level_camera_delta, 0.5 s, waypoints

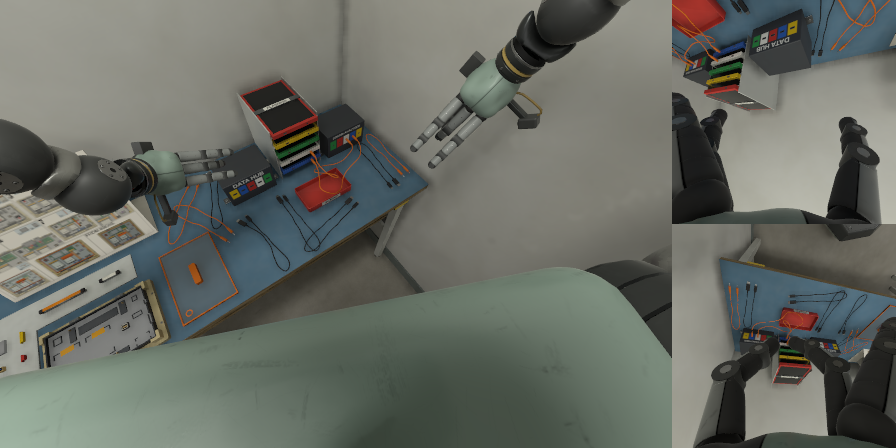R 227 345 411, -25 94 21, -63 0 -78, 10, tips 0 -14 145, 23 102 130, 0 13 147, -23 102 129. L -331 407 366, -7 67 74, -99 2 -11, 126, tips 0 75 145, 23 -101 131, 0 -73 147, -23 -102 129. Base. Camera 755, 0 88 48, 100 0 0

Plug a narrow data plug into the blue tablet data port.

R501500500500500500524t500488500i500501499m500512500r500500500 L585540494470489485470t500483500i500498498m500520500r500500500 B500500500
